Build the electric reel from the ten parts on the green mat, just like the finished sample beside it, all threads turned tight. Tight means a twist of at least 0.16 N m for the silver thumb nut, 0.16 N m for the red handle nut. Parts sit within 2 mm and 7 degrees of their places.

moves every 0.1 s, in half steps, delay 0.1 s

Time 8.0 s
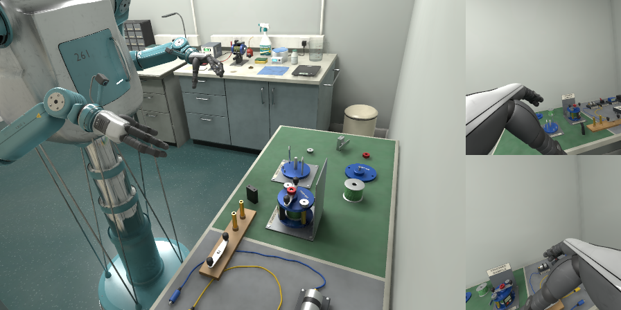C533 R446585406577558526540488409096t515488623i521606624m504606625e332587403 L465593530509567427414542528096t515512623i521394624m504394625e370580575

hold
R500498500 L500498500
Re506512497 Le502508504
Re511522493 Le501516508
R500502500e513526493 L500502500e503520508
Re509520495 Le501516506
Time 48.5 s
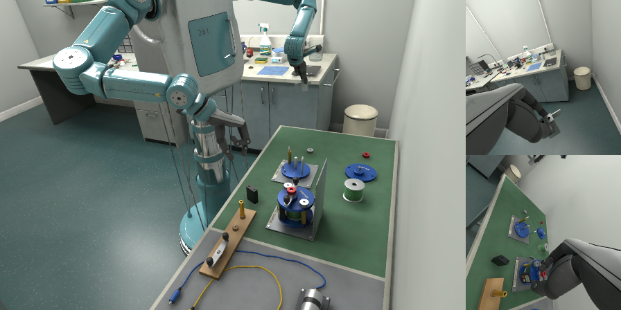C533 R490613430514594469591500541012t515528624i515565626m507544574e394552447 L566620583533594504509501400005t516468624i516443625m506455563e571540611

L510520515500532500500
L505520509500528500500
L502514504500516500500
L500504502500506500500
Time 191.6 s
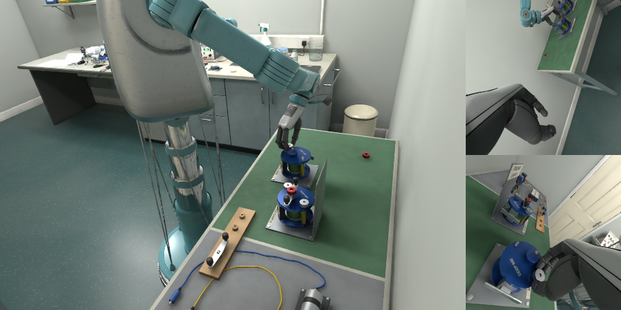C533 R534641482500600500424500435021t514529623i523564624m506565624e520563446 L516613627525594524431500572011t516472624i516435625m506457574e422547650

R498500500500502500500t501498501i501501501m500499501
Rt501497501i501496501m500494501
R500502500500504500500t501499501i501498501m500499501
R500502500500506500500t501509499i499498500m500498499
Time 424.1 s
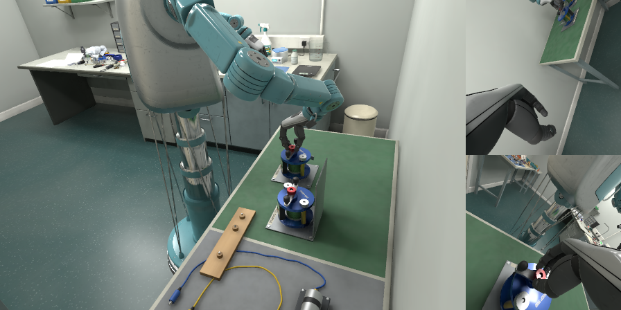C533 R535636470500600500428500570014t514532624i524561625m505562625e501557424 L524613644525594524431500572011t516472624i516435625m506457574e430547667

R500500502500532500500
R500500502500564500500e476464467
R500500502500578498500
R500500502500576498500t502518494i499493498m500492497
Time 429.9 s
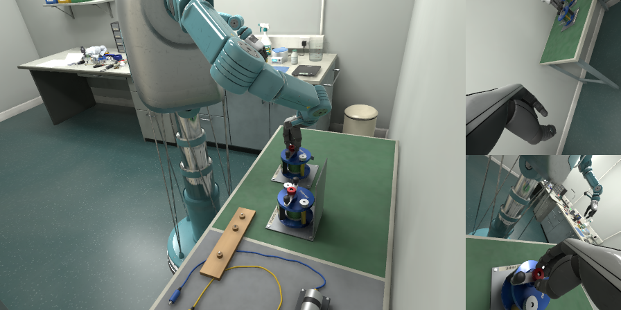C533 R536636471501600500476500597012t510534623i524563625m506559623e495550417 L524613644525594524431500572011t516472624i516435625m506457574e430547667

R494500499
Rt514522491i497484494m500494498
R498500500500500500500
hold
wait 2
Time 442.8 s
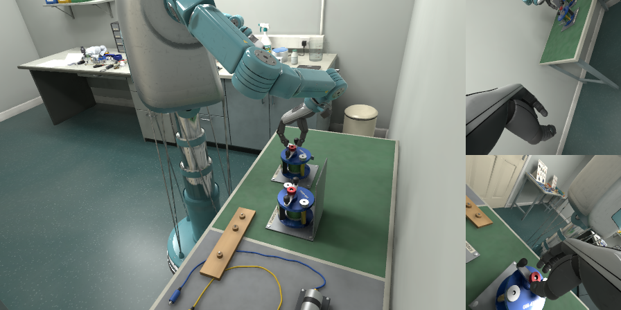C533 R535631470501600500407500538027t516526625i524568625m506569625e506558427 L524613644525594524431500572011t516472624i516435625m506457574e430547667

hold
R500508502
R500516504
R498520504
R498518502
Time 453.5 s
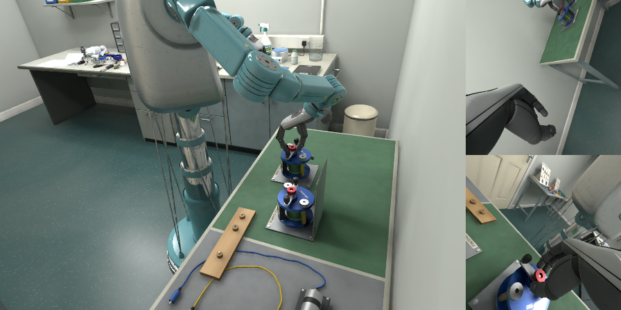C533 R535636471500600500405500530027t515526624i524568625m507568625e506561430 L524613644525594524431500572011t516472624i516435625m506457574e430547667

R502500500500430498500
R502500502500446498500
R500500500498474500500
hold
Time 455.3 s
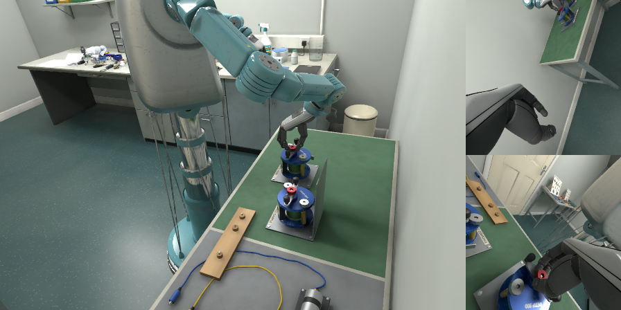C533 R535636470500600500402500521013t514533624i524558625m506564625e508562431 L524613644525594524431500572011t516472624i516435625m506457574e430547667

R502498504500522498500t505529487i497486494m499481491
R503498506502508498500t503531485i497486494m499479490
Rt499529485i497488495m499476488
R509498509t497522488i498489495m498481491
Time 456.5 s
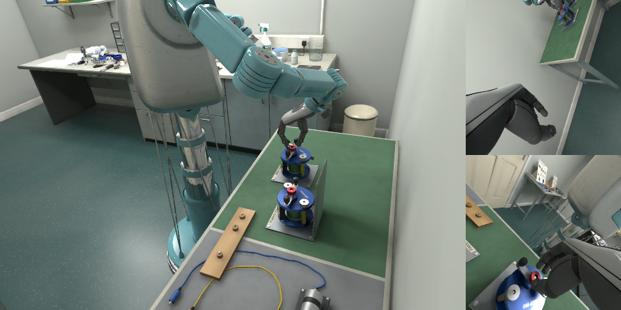C533 R535631470500600500407500537025t515527625i524567626m506567625e506558427 L524613644525594524431500572011t516472624i516435625m506457574e430547667

hold
hold
Rt500501500
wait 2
R500508504
R497516506
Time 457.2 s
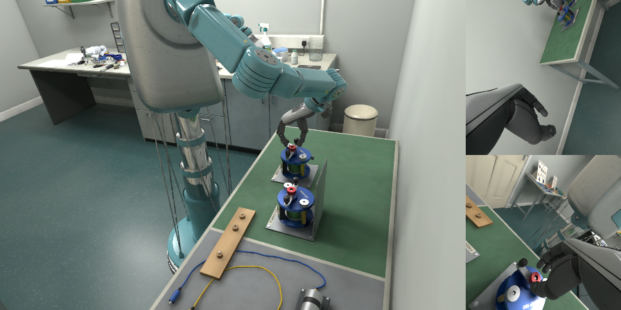C533 R535631470500600501407500537027t515526625i524568626m506568625e506558427 L524613644525594524431500572011t516472624i516435625m506457574e430547667

R498518504
R500518500
R500516500
R500512500
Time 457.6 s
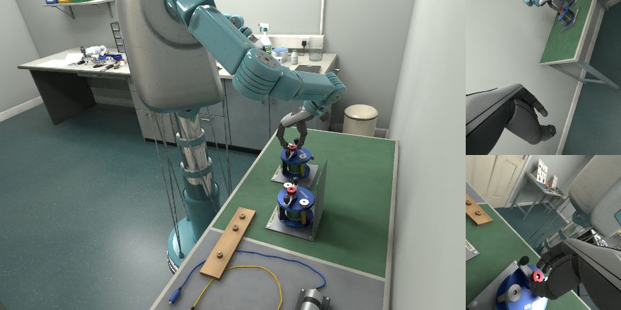C533 R535635471500600501407500537027t515526625i524568626m506568625e506560429 L524613644525594524431500572011t516472624i516435625m506457574e430547667

hold
hold
hold
R500500500500486500500
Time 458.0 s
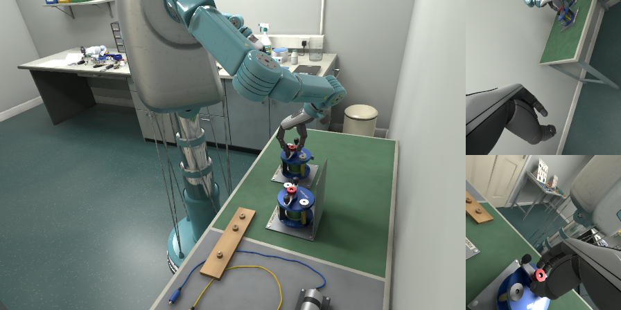C533 R535636471500600501407500537027t515526625i524568626m506568625e506560429 L524613644525594524431500572011t516472624i516435625m506457574e430547667

R500500500500466500500
R500500500500436500500
R500500502498420500500
R502500502498440500500
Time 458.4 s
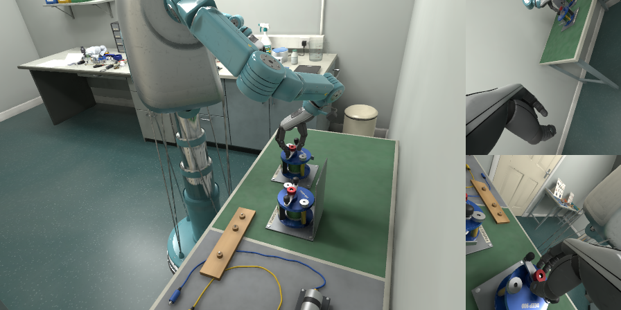C533 R535636471500600501400500505027t515526625i524568626m506568625e509562432 L524613644525594524431500572011t516472624i516435625m506457574e430547667

R502498500500472500500
hold
R498500498500498500500
hold
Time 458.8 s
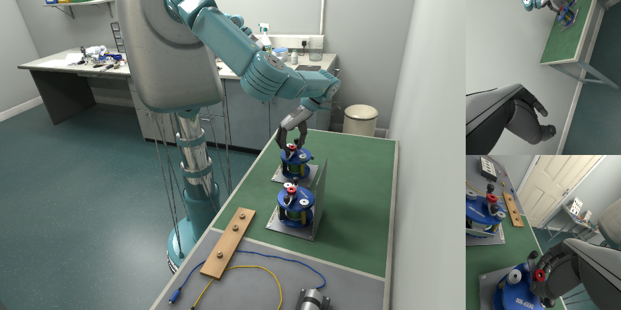C533 R535636471500600501401500484027t515526625i524568626m506568625e511563435 L524613644525594524431500572011t516472624i516435625m506457574e430547667

hold
Rt500504500i500496500m500498500
R500500498t500506500i500493500m500495500
Rt500506499
Rt500501499i500493499m500495500
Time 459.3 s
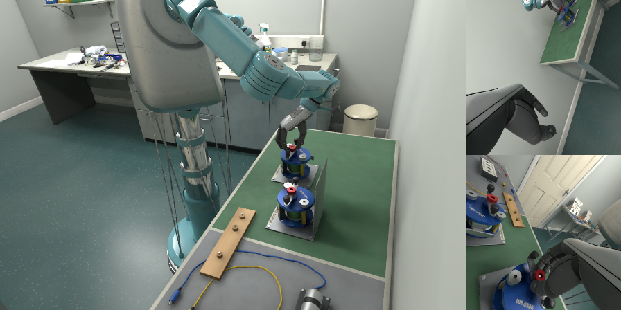C533 R535636471500600501401500484022t515528625i524564626m506566625e511563435 L524613644525594524431500572011t516472624i516435625m506457574e430547667

R500500500i500493499m500495500
R500500500500502500500t501508498i499496499m500497499
R502500502500508500500t503524492i498490496m500491495
R504500502500516500500t505538484i496484493m499485492
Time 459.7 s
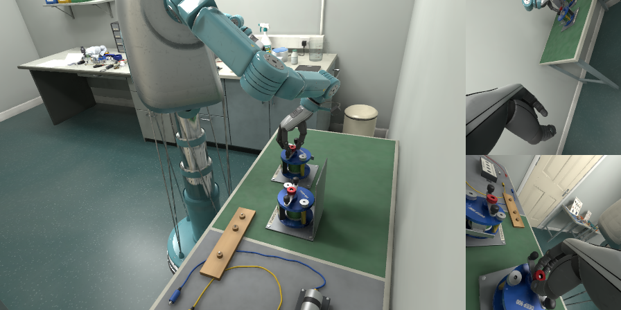C533 R535636470500600500401500485017t515529624i524559626m506562626e511563435 L524613644525594524431500572011t516472624i516435625m506457574e430547667

R504500502500526500500t505540480i496480491m499482491
R504500504500536498500t506539480m499481491
R502500504500546498500m499480490
R502500504502550500500
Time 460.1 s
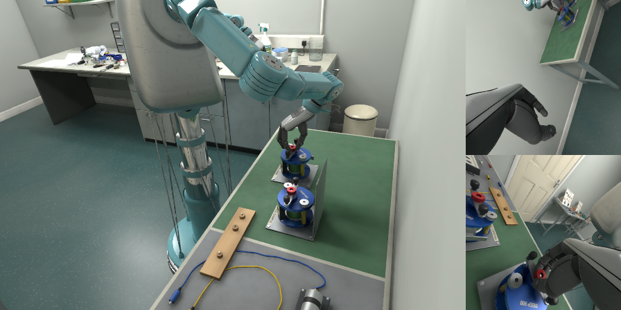C533 R535636470500600500400500502013t514533624i525558625m507563625e510563434 L524613644525594524431500572011t516472624i516435625m506457574e430547667

R504498504502534500500
hold
Rt512537481m497477488
hold
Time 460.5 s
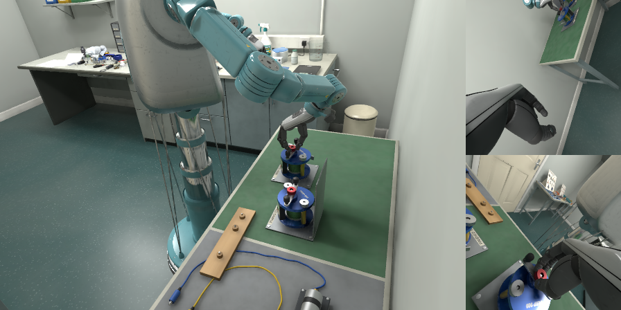C533 R535636470500600500403500526012t510534623i526557625m508565625e508562431 L524613643525594524431500572011t516472624i516435625m506457574e430547667

R503500506500506498500
R501500506500528498500
R502498504502548498500
R504498504502538500500t514537481
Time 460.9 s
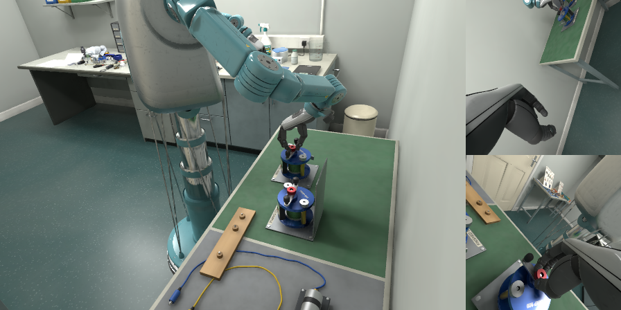C533 R535636470500600500406500533012t510534623i526557625m507564625e507561430 L524613644525594524431500572011t516472624i516435625m506457574e430547667

hold
hold
R500500502500500500500t516537480
hold
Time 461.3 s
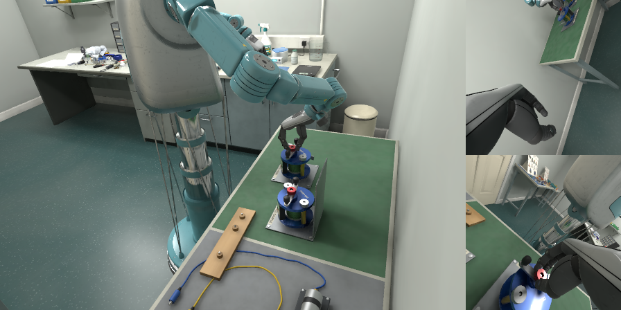C533 R535636470499600500412500548011t509534623i526557625m507564625e505560428 L524613644525594524431500572011t516472624i516435625m506457574e430547667

Rt517538480i494482491
hold
R500500500500500500500
hold
Rt496524485i496487494m498480491
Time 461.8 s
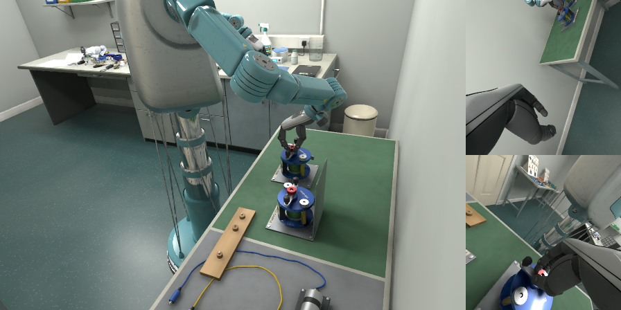C533 R534637470498600500412498547000t525546619i524551623m507562624e505560428 L524613644525594524431500572011t516472624i516435625m506457574e430547667

Rt494519488
hold
Rt495518487
Rt495517487i497483493m500483491
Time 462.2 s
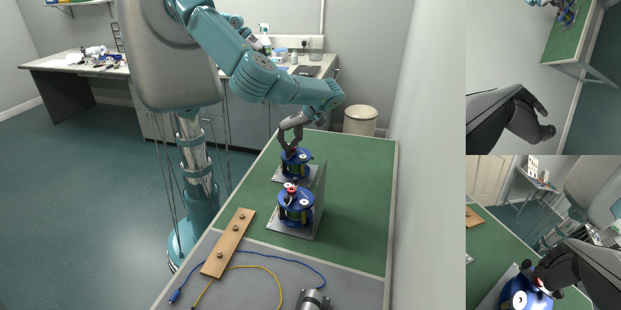C533 R533637470498600500412498547000t526551617i523556624m505558624e505560428 L524613644525594524431500572011t516472624i516435625m506457574e430547667

Rt497514489i497484494m501484492
Rt495502497i499493498m503491496
Rt492482504i503506502m503503500
Rt491474505i502515502m500510501
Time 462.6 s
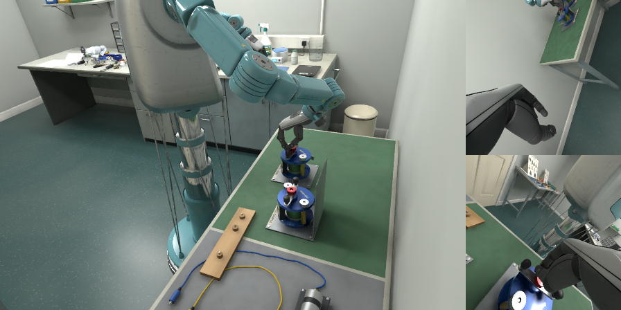C533 R533637470498600500412498547000t526551616i520556625m507557624e505561428 L524613644525594524431500572011t516472624i516435625m506457574e430547667

Rt490471506i502515502m500511501
Rt488471508i502509501m500509501
Rt489481505i502502500
Rt497496502i501499499m500500501
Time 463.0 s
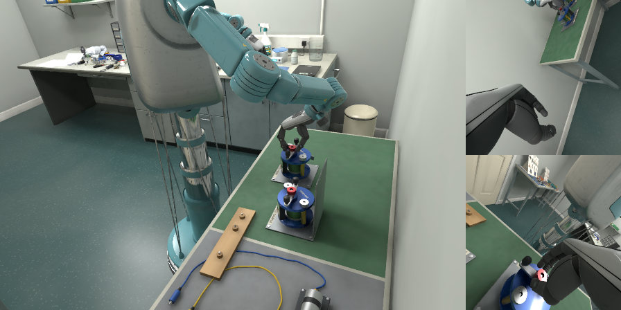C533 R535637470499600500412499547030t517525621i523571627m507569625e505560428 L524613644525594524431500572011t516472624i516435625m506457574e430547667

Rt501504501i500498499m500498500
Rt503507500
hold
Rt501503500
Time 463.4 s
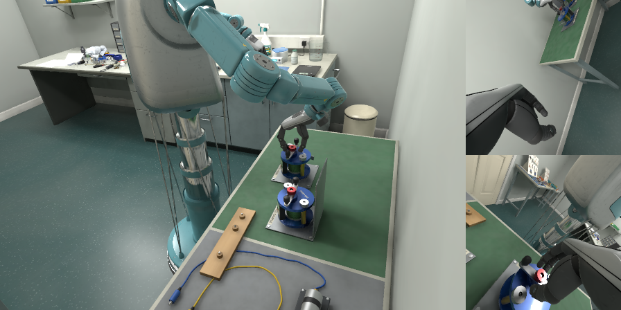C533 R535637470499600500412499547032t514522624i524570626m506569625e505560428 L524613644525594524431500572011t516472624i516435625m506457574e430547667

Ri500499500
R500494500t500495501i500505500m500505500
R502480502500502498500t500490501i500510499m500511500
R503464506502506498500t500489500i500510499m500511500
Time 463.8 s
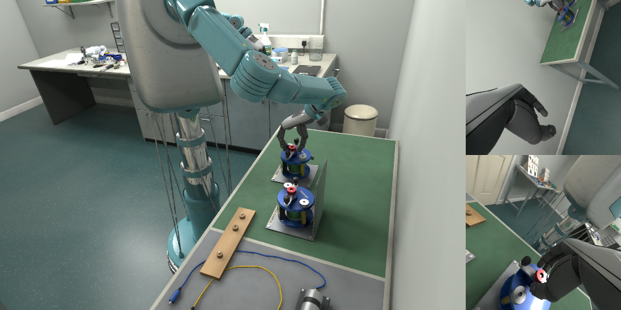C533 R535636470499600500412500547034t515522624i524572626m506571625e505560428 L524613644525594524431500572011t516472624i516435625m506457574e430547667

R503458506502510498500t500493500
R507454505504516496500
R515454512507524495500
R524456519509532495500
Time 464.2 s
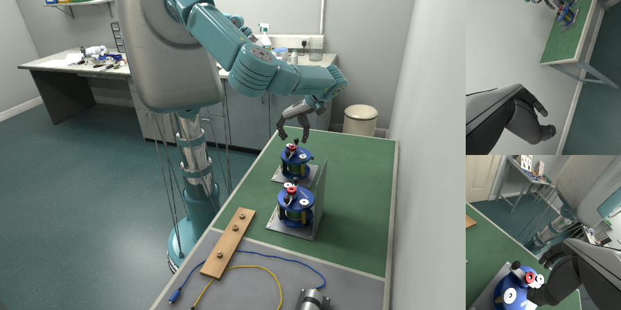C533 R536626472502600502417501556052t515513624i524580625m506580625e504555424 L524613644525594524431500572011t516472624i516435625m506457574e430547667

R531462526509534495500
R537466530509536493500
R538472535509536493500
R540476535507534493500
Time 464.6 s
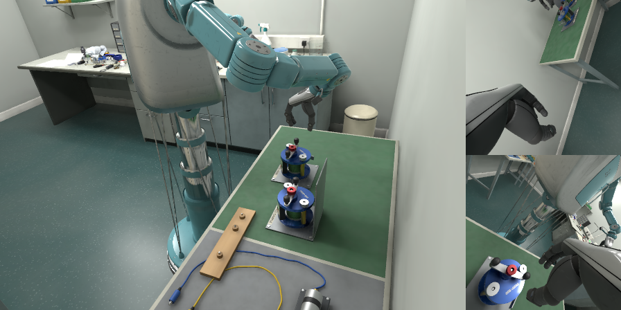C533 R543618478508599507434500575052t515513624i524580625m506580625e503551421 L524613644525594524431500572011t516472624i516435625m506457574e430547667

R540480535507534491500
R542480537505536491500
R540482537505536491500
R542484537505534489500
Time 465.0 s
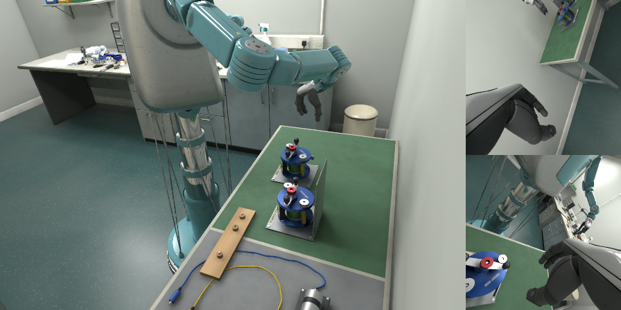C533 R553614485516598508455500589052t515513624i524580625m506580625e503551421 L524613644525594524431500572011t516472624i516435625m506457574e430547667

R542486537505534489500
R544486539503536490500
R544488539503536490500
R544492539503534488500
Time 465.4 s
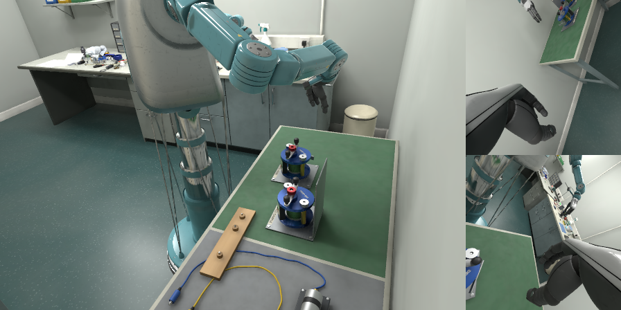C533 R562611493525597505480500598052t515513624i524580625m506580625e504553423 L524613644525594524431500572011t516472624i516435625m506457574e430547667

R542498539501534488500
R538502535499532490500
R529508525501526492500
R516512516501518494500
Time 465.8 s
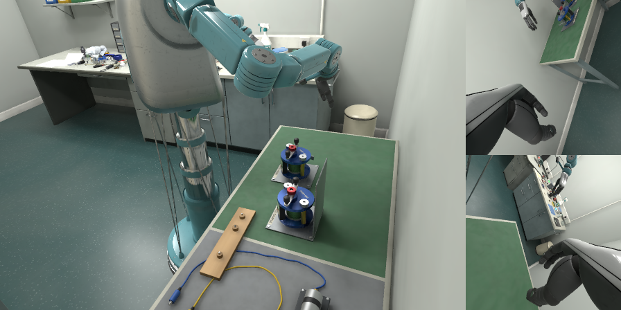C533 R571610501532595499504500600052t515513624i524580625m506580625e506557427 L524613644525594524431500572011t516472624i516435625m506457574e430547667

R505512507
R502508502500504498500
hold
hold
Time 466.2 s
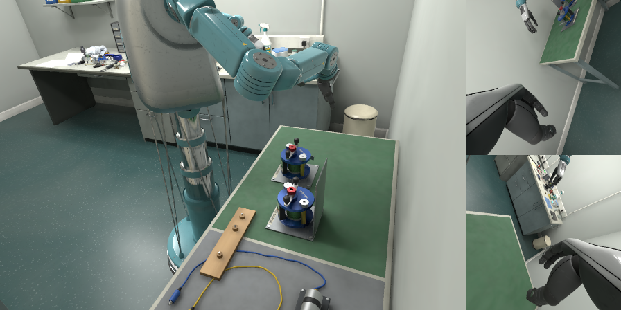C533 R573613502534594497510499599052t515513624i524580625m506580625e507560429 L524613644525594524431500572011t516472624i516435625m506457574e430547667

hold
hold
hold
hold
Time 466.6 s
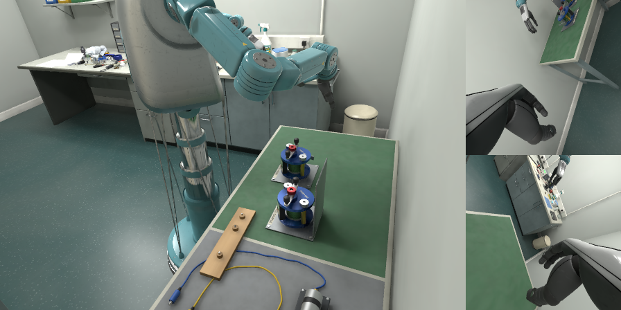C533 R573613502535594497510499599052t515513624i524580625m506580625e506560429 L524613644525594524431500572011t516472624i516435625m506457574e430547667

hold
hold
hold
hold
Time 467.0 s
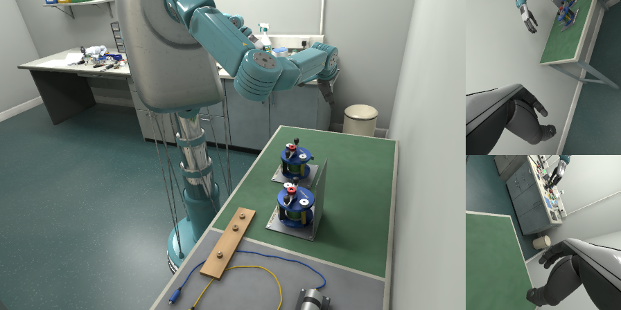C533 R573613502535594497510499599052t515513624i524580625m506580625e506560429 L524613644525594524431500572011t516472624i516435625m506457574e430547667

done
